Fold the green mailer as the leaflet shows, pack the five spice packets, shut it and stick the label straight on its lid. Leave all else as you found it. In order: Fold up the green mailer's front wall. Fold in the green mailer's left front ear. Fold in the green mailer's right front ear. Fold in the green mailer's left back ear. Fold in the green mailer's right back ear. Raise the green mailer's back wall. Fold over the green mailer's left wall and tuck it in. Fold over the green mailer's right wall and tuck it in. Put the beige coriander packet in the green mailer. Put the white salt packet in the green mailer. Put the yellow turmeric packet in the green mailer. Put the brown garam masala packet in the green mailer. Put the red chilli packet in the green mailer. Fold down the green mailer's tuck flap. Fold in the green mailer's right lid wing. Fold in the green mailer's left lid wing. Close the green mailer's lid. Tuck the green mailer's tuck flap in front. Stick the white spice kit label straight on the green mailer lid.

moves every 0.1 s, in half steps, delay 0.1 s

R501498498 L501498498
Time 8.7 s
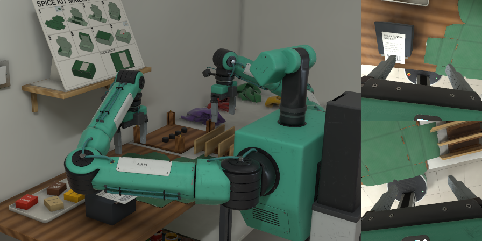C518 R544659733499600501558500581110e620644768 L465663660501600499559500581110e444646579

R501494498 L501494498
R501484498e497488501 L501484498e501488503
R502470496e498472499 L502472496e498472499
R502460496e498462499 L502460496e498462499
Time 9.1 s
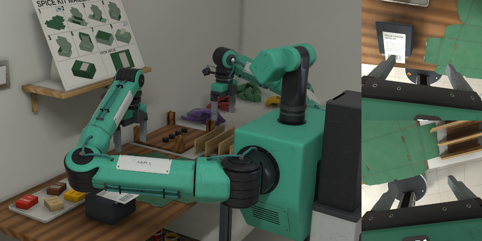C518 R544656733500600500558500581110e620643768 L465660660501600499559500581110e444645579

R502450496e496458500 L502450496e500460504
R501446498e494456499 L501446498e500456504
R501460498e496464500 L501460498e501464503
R501464498e496468500 L501466498e499466502
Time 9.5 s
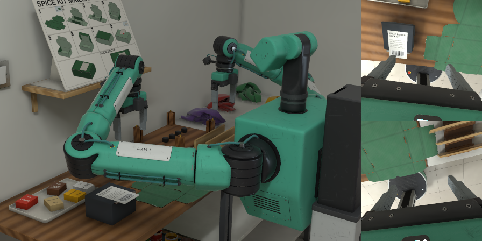C518 R544646733499600501558500581110e620634768 L465650660501600499559500581110e444636579

R501458498e496462500 L501458498e499460502
R502456496e498456499 L502454496e499458502
R502456496e497458501 L502456496e499460502
R501454498e496458500 L502456496e500458500
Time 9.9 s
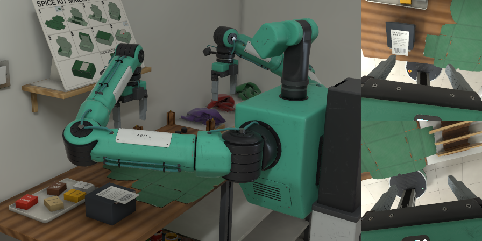C518 R544638733500600501558500581110e620625768 L465641660501600499559500581110e444627579

R501456498e497458501 L501458498e500458500
R502456496e497458501 L501456498e499458502
R502456496e497458501 L501456498e499458502
R501462498e500460500 L502462496e500462500
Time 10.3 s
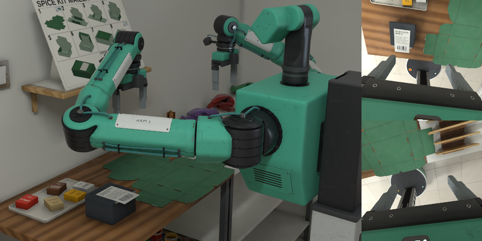C518 R544628733500600500558500581110e620616768 L465631660501600499559500581110e444617579

R501474498e500470500 L502474496e500472500
Re500484500
hold
hold
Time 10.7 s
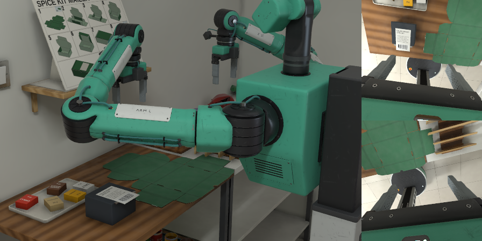C518 R544624733500600500558500581110e621609768 L465627660501600499559500581110e444611579

hold
hold
R502496496
B499491504
B497477510
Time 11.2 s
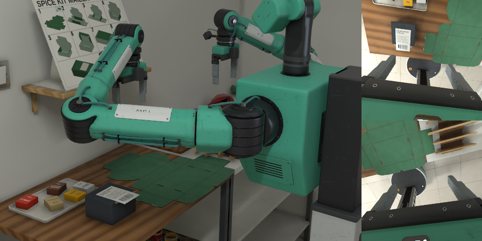C518 R544623733500600501558500581110e621609770 L465627660501600499559500581110e445611579

B495465516
B495462517
B496468514
B498484507
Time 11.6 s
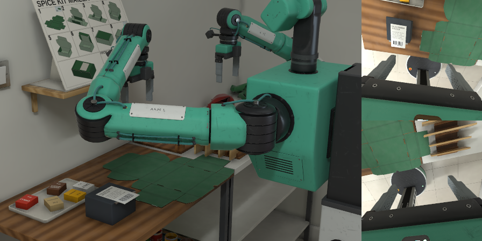C518 R550624742499600500555500584110e624609782 L474627665500600499555501584110e456611583

hold
hold
hold
hold
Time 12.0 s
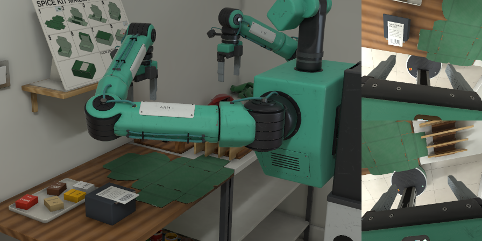C518 R548623742500600501554500584110e622609782 L473628665501600499554500584110e457611583

hold
hold
hold
hold
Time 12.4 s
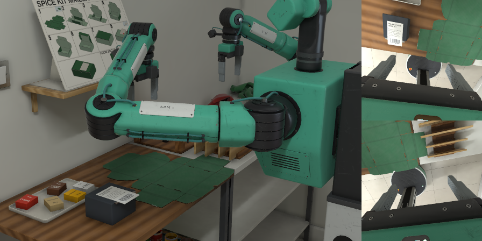C518 R550624743499600500554500584110e624609782 L475627666501600499554500584110e457611584

hold
R465534444461516509490e506510501 L509512493500514500500e501496494
R430566394426534516500e508538501 L517526492499530502500e499490478
R424560393420542514500e502564501 L517532490499534502500e498486473
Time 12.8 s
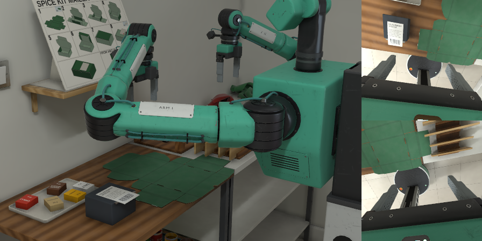C518 R546627738496599489557511581102e624609782 L475628665501600499558500582110e457611583

R428540410424542509500 L518532488500534500500e501484478
R424522419420550505500 L518530488500534500500e501484478
R414512426413558500500 L518532488501534503500e502484481
R420502448419556496500 L518530488501532503500e502488486
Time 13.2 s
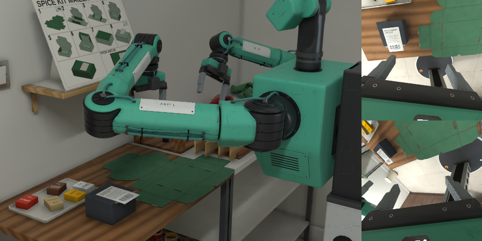C518 R529637717477576439576553537100e625623782 L479636663500600499577501564110e457607578

R425496468427552493500 L516530487500532500500e502488486
R420490488424558489500 L516530487500534500500e500502489
R417490501419562485500 L518532488500534500500e499516493
R424494515426556486500 L517532490499532502500
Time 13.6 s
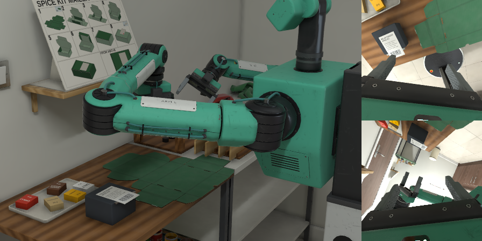C518 R509636710446529421580546462100e627637780 L483644661499600500592502539110e457606573

R433498525433550484500 L515530489499532502500
R435502535430552481500 L518532488500534500500
R435510544426556479500 L518532488502534501500
R436520553421560477500 L518532488501534503500
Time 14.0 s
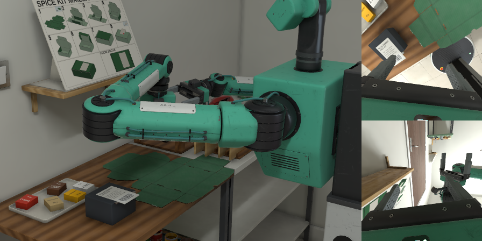C518 R495635715423503437563509423100e626644778 L486651659498600500599502517110e457609572

R439528556417560475500 L517532490499532502500
R451532549424554474500e463512495 L515530489500532500500
R462538538430548475500e459514493 L518532488500534500500
R467546525430548470500e449514491 L518530488499534502500
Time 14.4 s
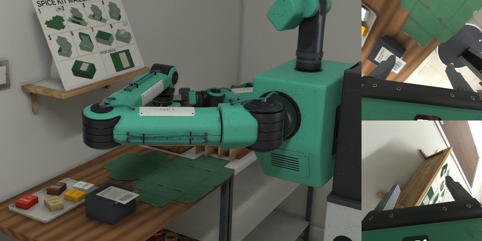C518 R481642728402494481519444419100e619648776 L490659657497600501599503488110e457614571

R472554514424550465500e436516488 L517530490499534502500
R478560495426548460500 L517532490502532501500
R483566478426544453500 L518532488502532501500
R493568465433538449500 L516530487499532502500
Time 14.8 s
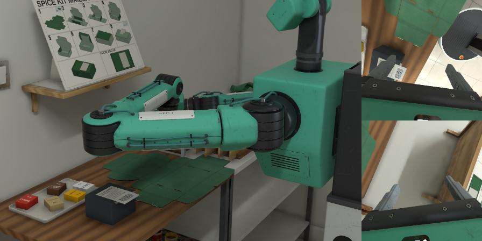C518 R475654730403521513476410463100e604651773 L494667655497600502593504463110e457618569

R504574456436532442500 L520534493499532502500
R513582460437526434500 L533544520500520500500
R522590470437524429500 L545556548e501530570
R532596486437520429500 L549560562e503534584
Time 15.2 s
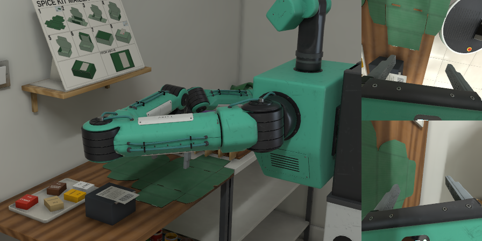C518 R475670723423562513439422510100e592651769 L498674655496600503584504446110e457622572

R542594498437516434500 L549558562e509540585
R550590504432516436500 L551554563e512536584
R550576506432516445500 L552546566
R532542503457510468500 L554538573
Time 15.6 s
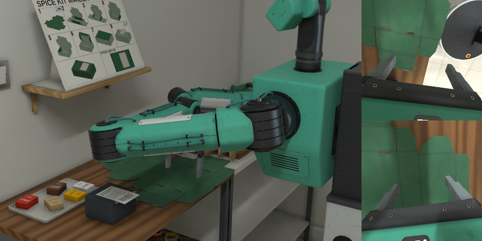C518 R484693722469592475415485550100e589657766 L510689671496600502584504446110e460632597

R513512499485502489500 L552532577
R503500497499500497500 L552528577
L548526571
R501498498 L529514543
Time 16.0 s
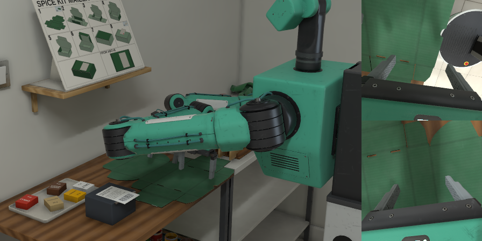C518 R487697722477591464415500553100e590658765 L521697688496600502584504446110e468638616

L510502513
hold
L500498496
hold
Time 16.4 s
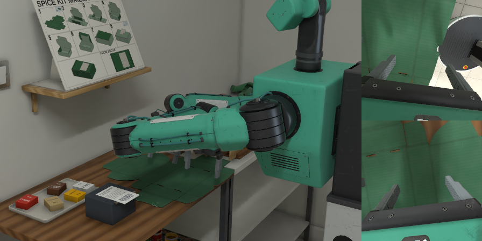C518 R487697722477591464415500553100e590658765 L524698692496600502584504446110e469638618

hold
L502498496
hold
hold
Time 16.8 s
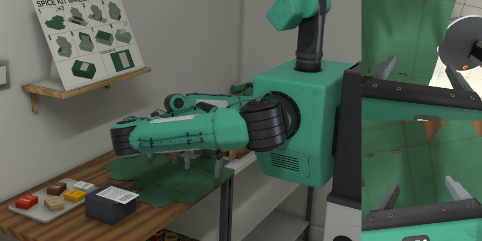C518 R487697722477591464415500553100e590658765 L524698692496600502584504446110e469638618

hold
R502522501500498500500 L500520496
R503546503 L501542494
R502546501 L500546496
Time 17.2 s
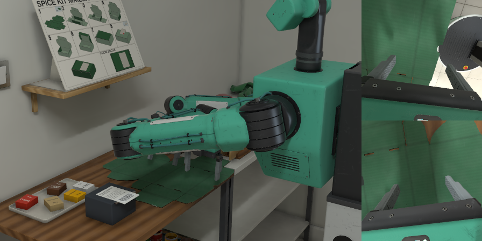C518 R487702723478591464415500553100e590660764 L524703691496600502584504446110e469641617

R501532498 L501540498
R502524496 L500536500
R502520496 L497532501
R501520498 L495520502
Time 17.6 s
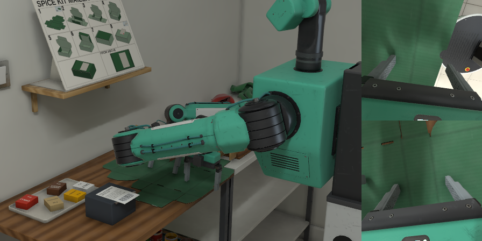C518 R487707723477590464415499553100e591662763 L524711692496600502584504446110e471645617

R501528498 L487508505
R501532498 L477506512
R503534499 L471506516
L477504512e496494498
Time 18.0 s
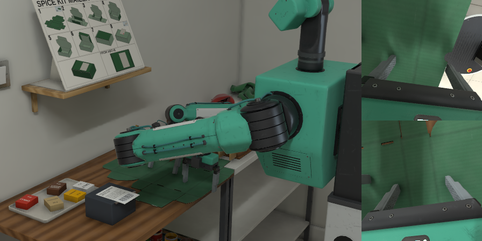C518 R487708723477590464415499553100e591662763 L521711693496600503584505446109e471645617

L483502508502500501500e497492501
R503534497 L483494508507500509500
L486482507513498521500
L486472507520498528500
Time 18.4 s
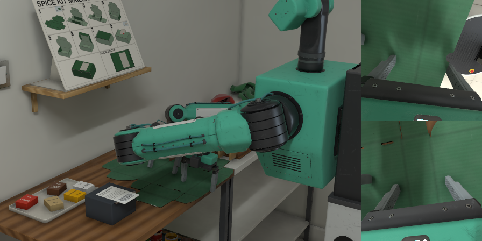C518 R487707723476590463415499553100e591662763 L520711693492600505584510446110e470644617

R500500500500500500500 L500506500496500494500
R501500498
hold
hold
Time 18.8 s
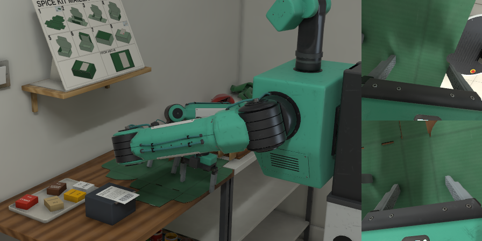C518 R486707724476590463415499553100e591662763 L520712694493600504584508446110e470644617

hold
R502506496501498498500 L503496497
R501510498503498497500 L503498497503500499500
R502514496503498497500
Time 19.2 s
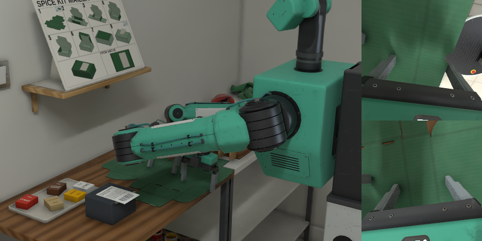C518 R486707724477590464415499553100e590662763 L521711694492600505584509446110e470644617

R502518496
R502520496 L495498502
L489500506
L486500507
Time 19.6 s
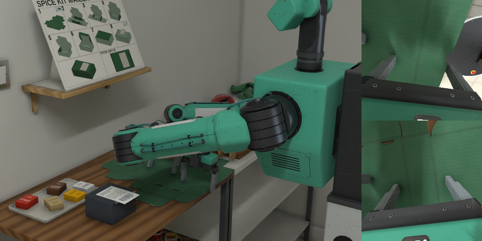C518 R486708724477591464415499553100e590662763 L520711694493600506584509446110e470644617

L483498508501500503500
R503522497 L483492510505500509500
R504522495 L485484509509500515500
L489476506516498524500
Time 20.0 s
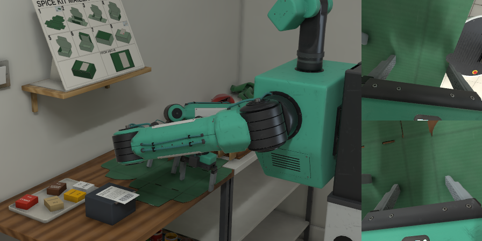C518 R486707724477591464415499553100e590662763 L519710695491599507583511445110e470643617

L489468504520498530500
L489464506522498531500
L489464506520498528500
L483462508518498525500
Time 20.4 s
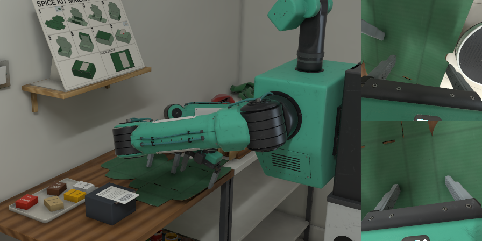C518 R486707724477591464415499553100e590662763 L519704695472594519579534449110e470639619

L480464511513498521500
L477466514510498517500e498472510
L477470514510498513500e496474505
L479474513509498510500
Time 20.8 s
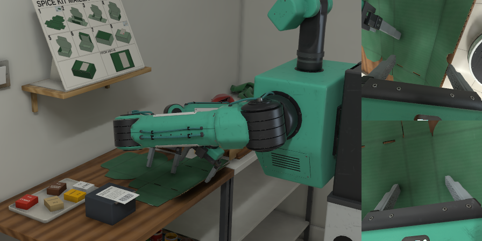C518 R486708724477591464415499553100e590662763 L516697696461588526574547452110e470635622

L481478509
L487486505
L492494503503500503500
hold
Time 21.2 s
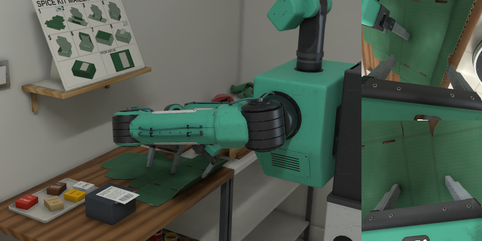C518 R486708724477591464415499553100e590662763 L514693698458586528573550453110e469632622

hold
L496496500501500503466
L489494504502500505500
L477492512512498518500
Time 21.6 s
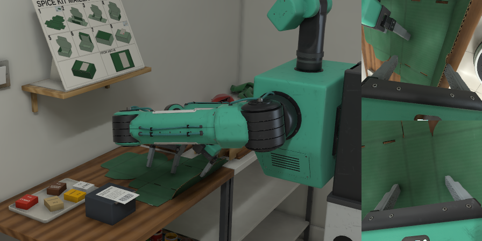C518 R486707724477591464415499553100e590662763 L514693698457586528572551453090e469631622

L465494520522498531500
L463502521522500535500
L468512519521500533500
L477522514517500527500
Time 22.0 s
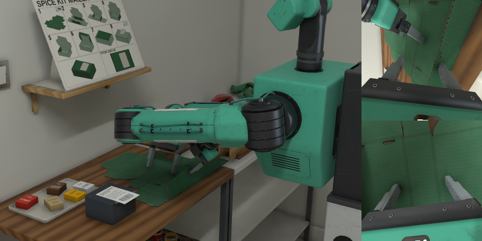C518 R486708724477591464415499553100e590662763 L506693703439568540558573463076e471631625

L481528509511500520500
L486528507508500512500e507510509
L487532505
L487536505501498503500
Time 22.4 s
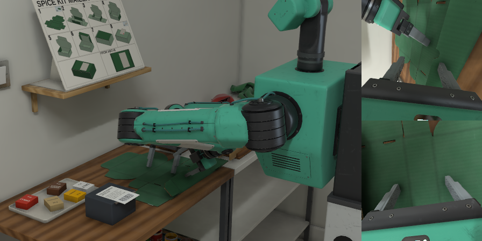C518 R486707724477591464415499553099e590662763 L505696704433559545550580468073e472633627

L487538505
L488536503
hold
hold
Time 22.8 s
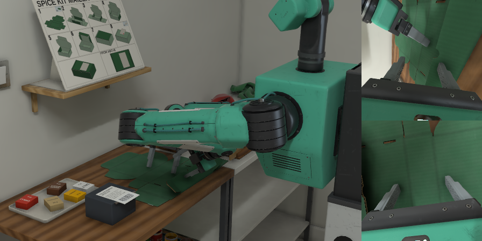C518 R486708724477591464415499553099e589662763 L504697704432559544550581468072e472633627

hold
hold
L492532503
L493532501
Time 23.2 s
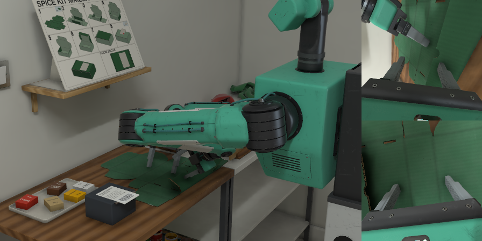C518 R486708724477591464415499553099e589662763 L504698705432559544550581468072e472634627

hold
hold
L496524500500500500500
hold
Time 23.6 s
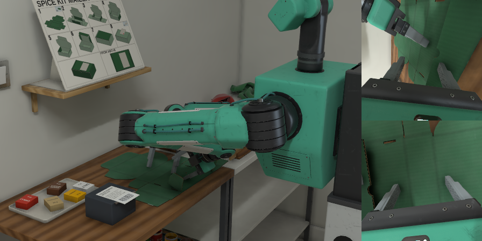C518 R486708724477591464415499553099e590662763 L504699705432559544550581468072e473634627

hold
hold
hold
L505492493496500494500
R504520495 L514464487491500485500
